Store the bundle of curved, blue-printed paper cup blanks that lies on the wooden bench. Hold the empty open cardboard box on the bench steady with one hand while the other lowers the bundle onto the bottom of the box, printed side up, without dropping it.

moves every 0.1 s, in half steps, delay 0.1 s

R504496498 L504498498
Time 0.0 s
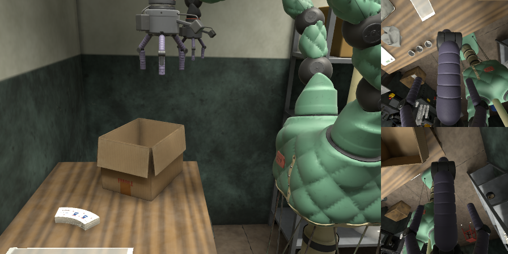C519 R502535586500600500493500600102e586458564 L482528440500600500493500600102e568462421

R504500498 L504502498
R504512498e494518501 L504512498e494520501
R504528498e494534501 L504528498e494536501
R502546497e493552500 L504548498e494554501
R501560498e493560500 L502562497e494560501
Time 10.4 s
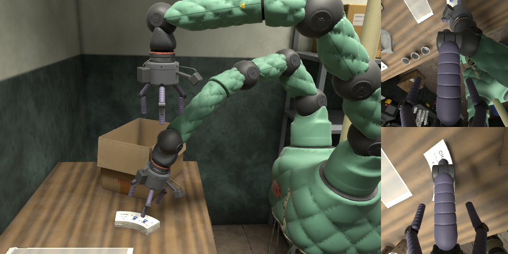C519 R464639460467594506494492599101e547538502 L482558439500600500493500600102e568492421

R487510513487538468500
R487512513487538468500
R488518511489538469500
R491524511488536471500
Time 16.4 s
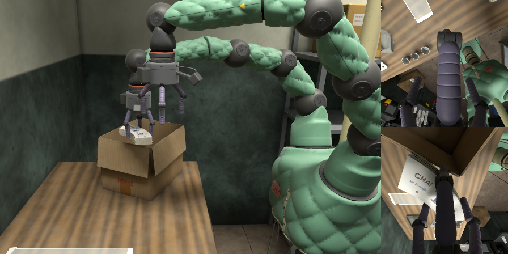C519 R457588493500600500581500559071e541521521 L482558439500600500493500600102e568492421

R498476627500548500500 L497510546
R496488633500548500500 L492518576
R497498635500546500500 L490524598500498500500
R496504630500542500500 L486534619
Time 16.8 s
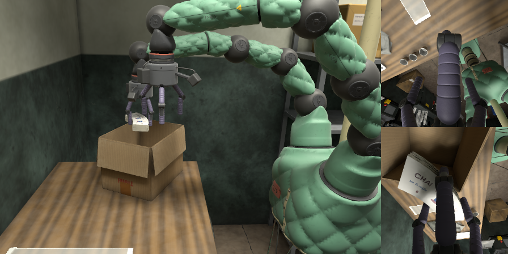C519 R457584513500600500593500536071e543518531 L481560445500600500493500600094e566493423

R497506621502536501500 L486540631502496501500
R498504600502526501500 L484546637
R499504580502516501500e493522529 L484548637501496503500
R501500550e492520516 L484552637
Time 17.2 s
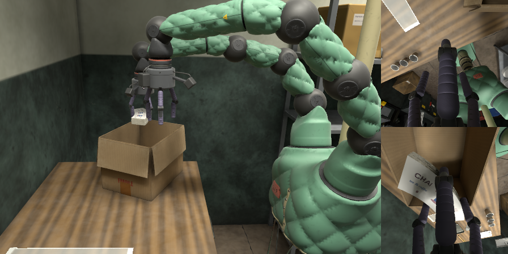C519 R456585533500600500599500515071e544519540 L478566465501600500491500600072e560497433

R502498527e491518506 L485558635502496501500
Re490510501 L486566631
L487574625502496501500
R504496498 L488582608
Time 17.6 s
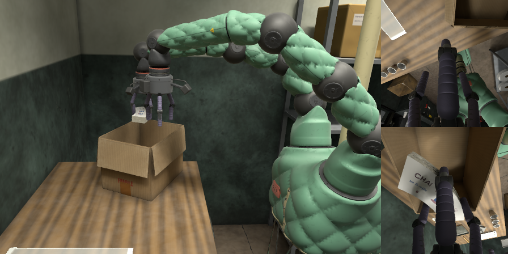C519 R455586539500600500599500512071e544521542 L475575487500600500489500599072e553504447

R504496498500500500500 L492586592
L495582563
L499572539
L501548517
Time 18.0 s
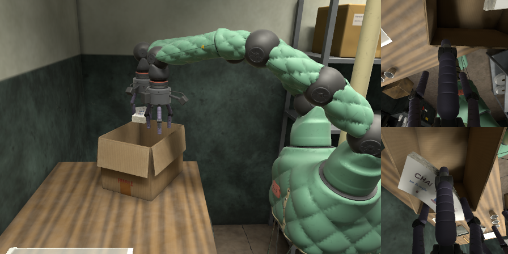C519 R455586540500600500599500512071e544521542 L473589503500600500488500599072e548514458

hold
L503508499
hold
hold
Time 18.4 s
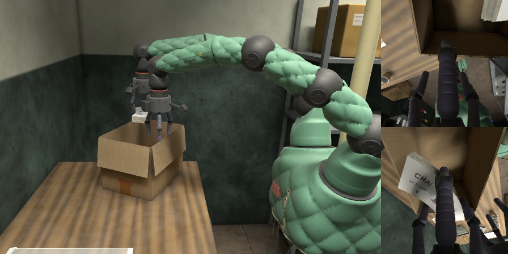C519 R455586539500600500599500512071e544521542 L473595505500600500488500599072e547517460

hold
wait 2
R503494495 L505494496
R504494493 L506494494
hold
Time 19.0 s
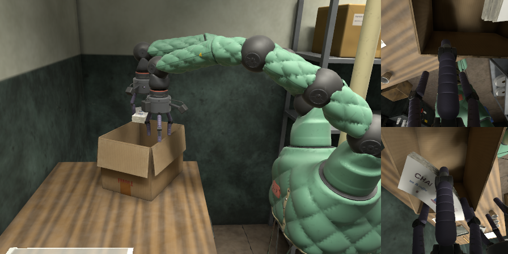C519 R455586539500600500599500512071e544521542 L473595505500600500488500599072e547517460

hold
R504496498
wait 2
L504512498
L502528497
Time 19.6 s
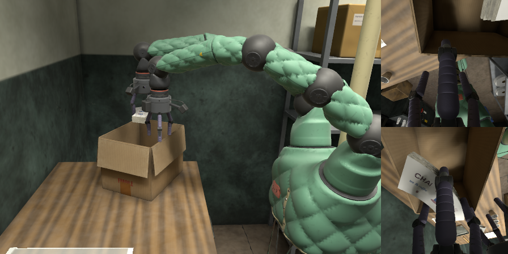C519 R455586539500600500599500512071e544520542 L473595505500600500488500599072e547516459

L502544497500498500500
L501548498
L503548499
L503544499
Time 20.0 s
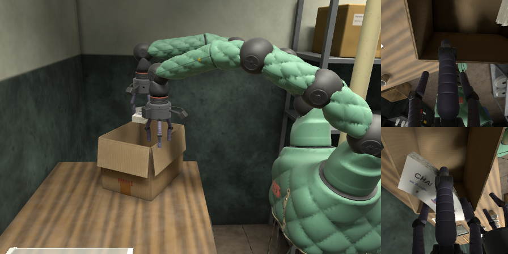C519 R455586539500600500599500512071e544520542 L473602505500600500487500599072e546518459

L503532499
hold
hold
L502498497500500500460
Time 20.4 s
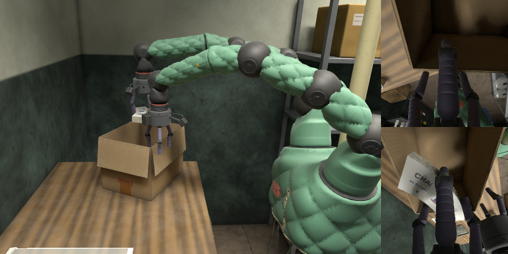C519 R455586539500600500599500512071e544520542 L473607505500600500487500599072e545521460

L502496497500500500460
L502496497500500500460
L502496497500500500460
L504496498500500500460
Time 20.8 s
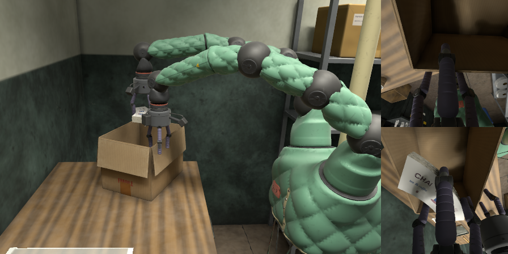C519 R455586539500600500599500512071e544520542 L473607505500600500487500599048e545521460

L504496498500500500470
hold
hold
hold
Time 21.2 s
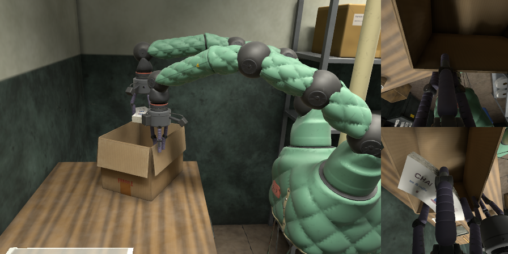C519 R455586539500600500599500512071e544520542 L473607505500600500487500599018e545521460

hold
R504498498
R504518498
R504542498
R504574498
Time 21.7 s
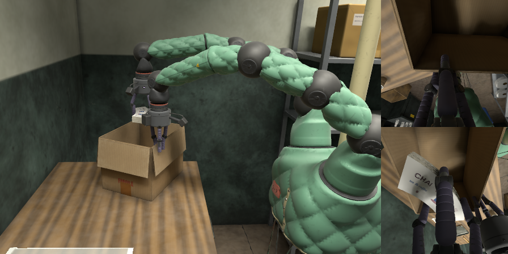C519 R455587539500600500599500512071e544521542 L473607505500600500487500599017e545521460

R503598499
R503620499
R503632499
R504642498
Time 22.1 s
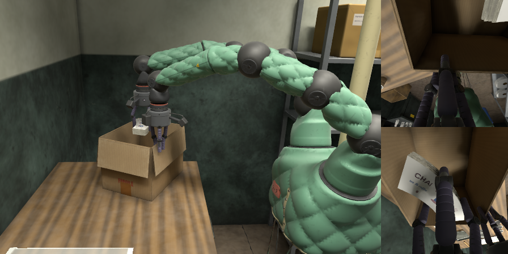C519 R455601539500600500599500512071e542525542 L473607505500600500487500599017e545521460

R504644498
R504644498
R504642498
R504630498
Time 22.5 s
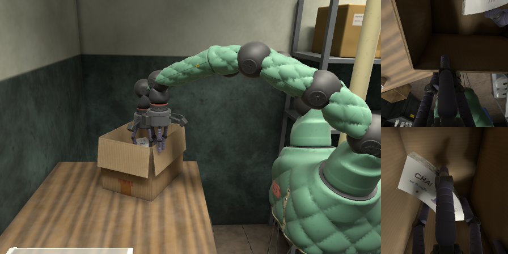C519 R455624539500600500599500512071e539535543 L473607505500600500487500599017e545521460

R504616498
R503592499
R503574499
R503558499
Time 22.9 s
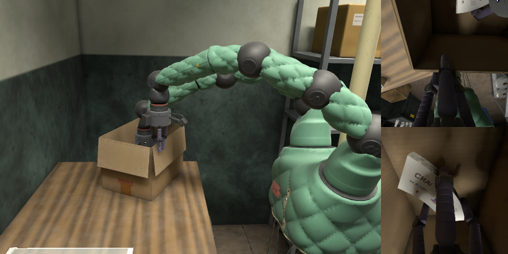C519 R455644539500600500599500512071e536546543 L473607505500600500487500599017e545521460

R503548499
R503530499
hold
R504502498
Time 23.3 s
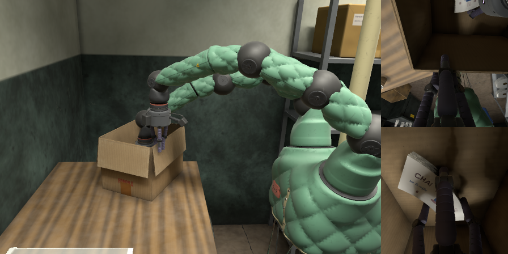C519 R455653539500600500599500512071e534552543 L473607505500600500487500599017e545521460

hold
hold
R504500498500500500523
hold
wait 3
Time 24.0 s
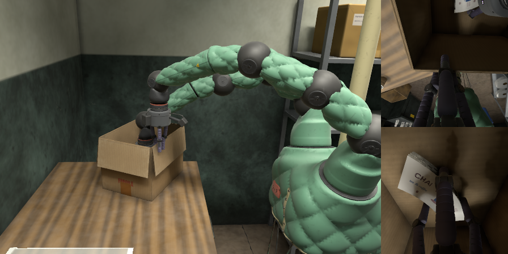C519 R455654539500600500599500512073e534553543 L473607505500600500487500599017e545521460

R501494498
hold
hold
R501480498
R503452499
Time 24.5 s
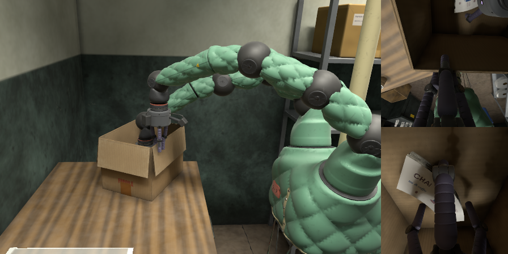C519 R455654539500600500599500512094e534553543 L473607505500600500487500599017e545521460

R504416498 L501496498500500500537
R504388498e515448498
R502370497e520436498
R503360499e520436498
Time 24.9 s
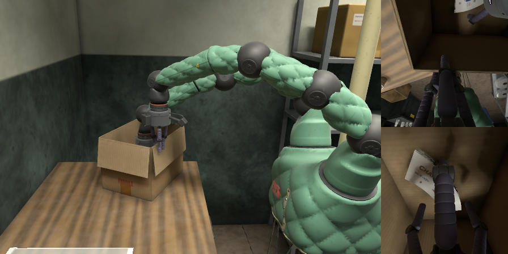C519 R455645539499600500599501512094e536546543 L473607505500600500487500599017e545521460

R504354498 L504498498
R504350498
R504348498
R502348497
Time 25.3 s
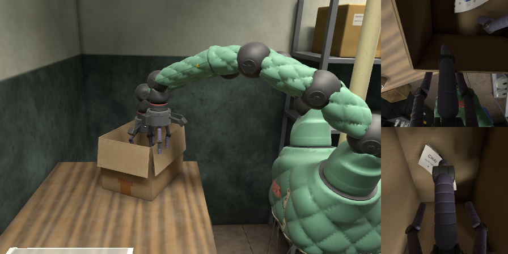C519 R456623539499600500599501512094e540534543 L473607505500600500487500599054e545521460

R504350498 L504484498
R507350497501500498500 L503464499
R511356498 L506436499
R518364497 L510412495
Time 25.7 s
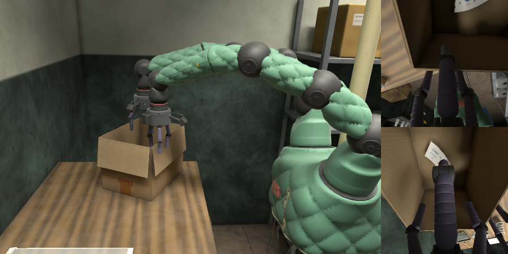C519 R456599539499600500599501512094e543524543 L473606505500600500487500599054e545520460

R521380497500500500508 L521396490
R524400496 L533390485
R519426496 L542398482500500500540
R514456497 L542412482500500500540
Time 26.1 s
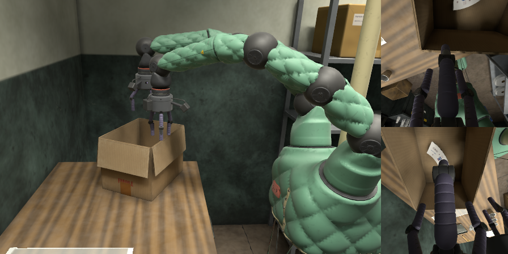C519 R458580539499600500599501512094e547516542 L475592504500600500487500599054e549513458

L537438483500500500540
L524462489500500500540
L513482494500500500540
L507492497500500500526
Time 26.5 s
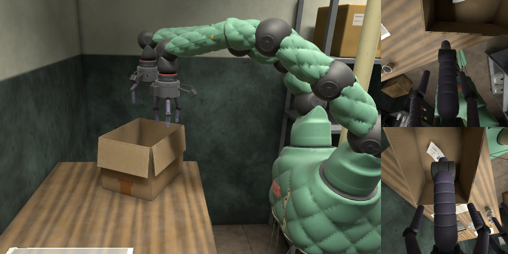C519 R459575539499600500599500512102e548514542 L481580501500600500487500599076e555505454

L504496498
hold
hold
hold
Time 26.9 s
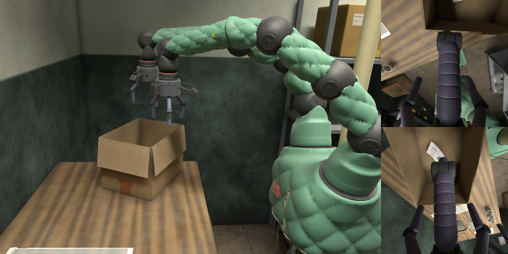C519 R459575539500600500599500512102e548514542 L481580501500600500487500599101e555505454

hold
hold
hold
hold
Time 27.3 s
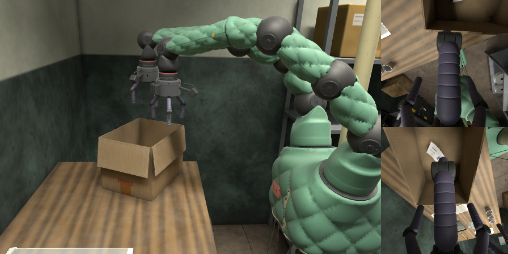C519 R459575539500600500599500512102e548514542 L481580501500600500487500599101e555505454

hold
